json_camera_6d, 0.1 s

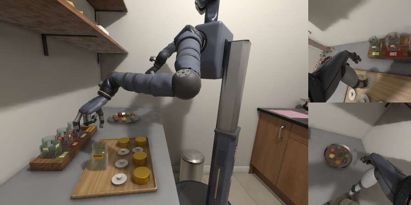R -33 -142 1041, -2 98 22, -78 -16 61, 96, tips 15 -12 123, 21 106 124, 4 106 125, -13 107 122, -28 104 102. L -261 104 572, -3 97 22, 75 -12 65, 67, tips 15 -6 124, 24 -88 126, 7 -88 125, -10 -41 66, -21 -39 60. Base. Camera 395, 2 -98 -22
{"right": {"position": [-0.033, -0.142, 1.041], "rotation": [-0.630, 0.156, -0.761, -0.777, -0.155, 0.611], "gripper": 0.096, "thumb": [0.015, -0.012, 0.123], "index": [0.021, 0.106, 0.124], "middle": [0.004, 0.106, 0.125], "ring": [-0.013, 0.107, 0.122], "little": [-0.028, 0.104, 0.102]}, "left": {"position": [-0.261, 0.104, 0.572], "rotation": [-0.662, -0.185, 0.726, 0.749, -0.124, 0.651], "gripper": 0.067, "thumb": [0.015, -0.006, 0.124], "index": [0.024, -0.088, 0.126], "middle": [0.007, -0.088, 0.125], "ring": [-0.010, -0.041, 0.066], "little": [-0.021, -0.039, 0.060]}, "base": [0.000, 0.000, 0.000]}

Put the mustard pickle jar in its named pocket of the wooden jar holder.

{"right": {"position": [-0.033, -0.142, 1.041], "rotation": [-0.630, 0.155, -0.761, -0.776, -0.156, 0.610], "gripper": 0.096, "thumb": [0.015, -0.012, 0.123], "index": [0.021, 0.106, 0.124], "middle": [0.004, 0.106, 0.125], "ring": [-0.013, 0.107, 0.122], "little": [-0.028, 0.104, 0.102]}, "left": {"position": [-0.233, 0.120, 0.549], "rotation": [-0.674, -0.181, 0.716, 0.738, -0.134, 0.661], "gripper": 0.067, "thumb": [0.015, -0.006, 0.124], "index": [0.024, -0.089, 0.125], "middle": [0.007, -0.088, 0.125], "ring": [-0.010, -0.041, 0.066], "little": [-0.021, -0.039, 0.059]}, "base": [0.000, 0.000, 0.000]}
